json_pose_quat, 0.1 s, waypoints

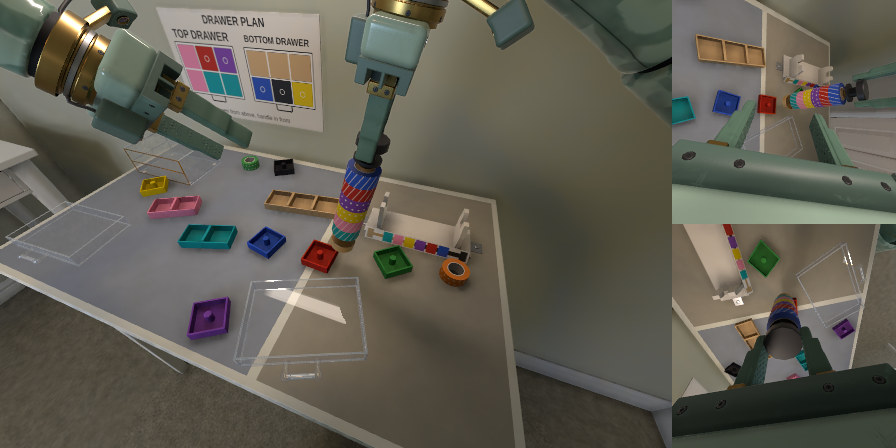R 540 11 243, -1 16 -99, -99 17 4, 38. L 524 191 237, 39 -60 -70, -36 -80 48, 66. Base. Head 8 45. Camera 247 12 389, 70 10 -70, 14 -99 0
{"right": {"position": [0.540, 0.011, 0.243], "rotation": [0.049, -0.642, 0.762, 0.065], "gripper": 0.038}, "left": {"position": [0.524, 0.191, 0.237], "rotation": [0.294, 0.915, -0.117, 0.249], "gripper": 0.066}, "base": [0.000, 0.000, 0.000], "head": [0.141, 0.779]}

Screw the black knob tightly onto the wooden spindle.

{"right": {"position": [0.547, 0.007, 0.261], "rotation": [0.156, -0.850, 0.495, 0.093], "gripper": 0.030}, "left": {"position": [0.531, 0.200, 0.252], "rotation": [0.395, 0.902, 0.069, 0.161]}, "base": [0.000, 0.000, 0.001], "head": [0.144, 0.779]}
